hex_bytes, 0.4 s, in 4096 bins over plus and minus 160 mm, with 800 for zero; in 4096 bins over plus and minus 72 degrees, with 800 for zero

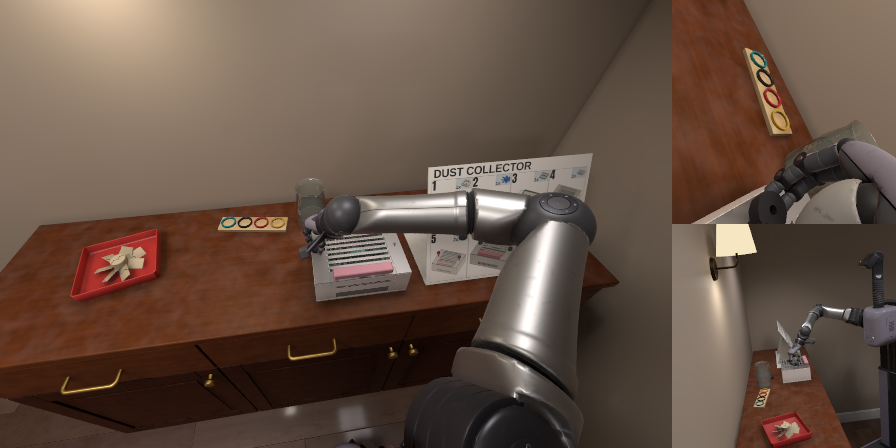R -48 513 425, 0 100 0, -53 0 85, 18, tips 13 23 105, 20 55 105, 5 53 105, -9 36 47. Base. Head -33 46. Camera 1485, 0 72 70, 100 0 0

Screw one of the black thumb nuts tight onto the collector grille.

8067FF869800800800F4C800800800800800800800800800800800800800800800800800
